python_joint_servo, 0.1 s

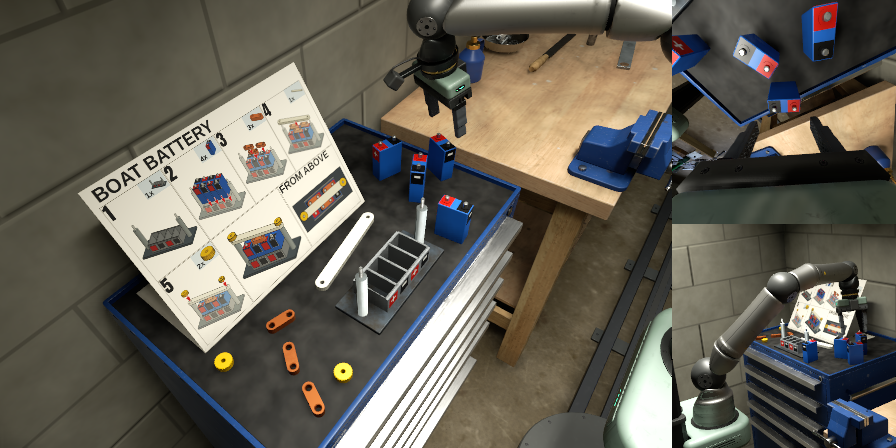R joints -143 -42 -122 73 -46 93 -47, 601 -94 1094, -11 -23 -97, 91 -41 0, 74. Torso joints 503. Camera 269 608 1603, 47 -51 -72, -78 -63 -7
arm.servo_j([-2.501, -0.734, -2.125, 1.277, -0.801, 1.626, -0.821])
arm.gripper.move(0.074)
torso.move(0.503)

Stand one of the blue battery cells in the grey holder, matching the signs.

arm.servo_j([-2.488, -0.774, -2.091, 1.290, -0.837, 1.625, -0.751])
